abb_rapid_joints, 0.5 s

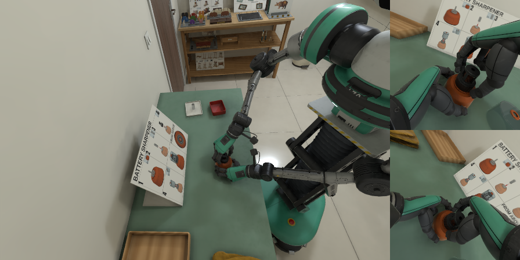R joints 17 49 -50 107 17 -52 49, 428 -182 76, 0 1 -100, 99 15 0, 51, tips 15 14 124, 24 80 125, 7 80 125, -10 40 66, -21 39 60. L joints 11 -3 -45 61 -1 -8 74, 429 -174 22, 8 -82 -57, -100 -10 1, 79, tips 16 1 125, 24 -92 125, 6 -94 126, -10 -43 56, -22 -41 51. Torso joints 397. Base. Camera 666 231 860, -17 -63 -76, -92 37 -10
T_ROB_R: MoveAbsJ [17.0,49.3,-50.0,107.5,17.3,-52.1,48.5], vmax, fine, tool0;
T_ROB_R: g_MoveTo 51.0;
T_ROB_R: Set_thumb [14.6,13.8,124.3];
T_ROB_R: Set_index [23.9,79.8,125.3];
T_ROB_R: Set_middle [6.5,79.8,125.3];
T_ROB_R: Set_ring [-9.9,40.2,66.0];
T_ROB_R: Set_little [-21.1,38.7,59.8];
T_ROB_L: MoveAbsJ [11.3,-2.9,-45.0,60.5,-0.7,-7.5,74.4], vmax, fine, tool0;
T_ROB_L: g_MoveTo 79.3;
T_ROB_L: Set_thumb [15.7,1.3,124.6];
T_ROB_L: Set_index [24.4,-91.9,125.4];
T_ROB_L: Set_middle [6.3,-94.0,125.6];
T_ROB_L: Set_ring [-9.9,-42.8,56.0];
T_ROB_L: Set_little [-21.8,-41.3,50.9];
Set_torso [397.2];
Set_base [0.0,0.0,0.0];

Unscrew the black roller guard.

T_ROB_R: MoveAbsJ [13.9,20.7,-40.5,97.4,-13.1,-97.6,93.8], vmax, fine, tool0;
T_ROB_R: g_MoveTo 40.6;
T_ROB_R: Set_thumb [14.6,18.8,124.3];
T_ROB_R: Set_index [23.9,74.8,125.3];
T_ROB_R: Set_middle [6.5,74.8,125.3];
T_ROB_R: Set_ring [-10.0,40.8,65.4];
T_ROB_R: Set_little [-20.8,38.6,59.8];
T_ROB_L: MoveAbsJ [11.4,-2.9,-45.2,60.4,-0.6,-7.4,74.4], vmax, fine, tool0;
T_ROB_L: g_MoveTo 64.6;
T_ROB_L: Set_thumb [17.3,-43.2,119.5];
T_ROB_L: Set_index [22.3,-67.6,124.3];
T_ROB_L: Set_middle [6.1,-71.9,123.4];
T_ROB_L: Set_ring [-10.0,-43.1,55.9];
T_ROB_L: Set_little [-21.1,-40.5,51.6];
Set_base [0.0,-0.1,0.0];
